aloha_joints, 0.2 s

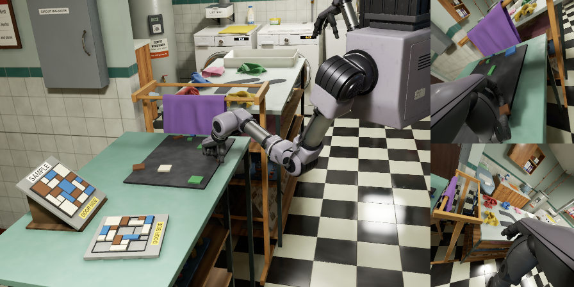R joints 65 23 87 23 -115 -1, 611 -426 402, 0 0 -100, 100 0 0, 96, tips 15 -12 123, 26 105 124, 5 106 125, -16 106 122, -40 102 103. L joints 24 -5 84 1 -72 -10, 614 217 10, 1 1 -100, -98 18 -1, 8, tips 15 -28 108, 22 -59 110, 5 -44 69, -11 -40 61, -27 -38 56. Torso joints 789. Base. Camera -703 1204 783, 74 -55 -39, -62 -78 -7
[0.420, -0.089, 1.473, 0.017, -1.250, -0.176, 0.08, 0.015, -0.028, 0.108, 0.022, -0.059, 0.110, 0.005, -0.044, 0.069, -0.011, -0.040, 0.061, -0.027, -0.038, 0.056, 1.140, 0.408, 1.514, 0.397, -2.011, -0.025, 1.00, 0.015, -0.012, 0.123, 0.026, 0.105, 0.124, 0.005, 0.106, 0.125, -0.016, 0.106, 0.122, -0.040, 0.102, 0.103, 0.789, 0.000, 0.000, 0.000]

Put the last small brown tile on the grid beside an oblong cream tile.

[0.426, -0.089, 1.490, 0.017, -1.272, -0.175, 0.00, 0.016, -0.035, 0.106, 0.022, -0.053, 0.106, 0.005, -0.044, 0.067, -0.011, -0.040, 0.059, -0.027, -0.038, 0.055, 1.140, 0.408, 1.514, 0.397, -2.011, -0.025, 1.00, 0.015, -0.012, 0.123, 0.026, 0.105, 0.124, 0.005, 0.106, 0.125, -0.016, 0.106, 0.122, -0.040, 0.102, 0.103, 0.789, 0.000, 0.000, 0.000]
